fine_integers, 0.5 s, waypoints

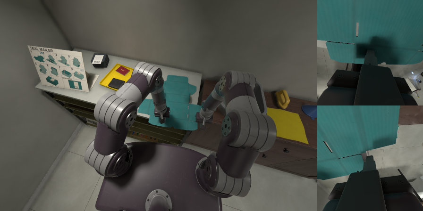R 378 -225 863, -8 -8 -99, 0 -100 8, 0. L 378 28 866, -7 -17 -98, 1 -99 17, 0. Base. Head 9 59. Camera 7 9 1671, 51 8 -86, 15 -99 0
37822,-22503,86330,30571,21,-1155,0,37811,2752,86566,29679,95,-1098,0,0,0,0,1518,10282

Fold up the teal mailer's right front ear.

37949,-20962,86054,30545,14,-1202,0,37860,2737,85874,29684,122,-1191,0,5,-12,1,1517,10280
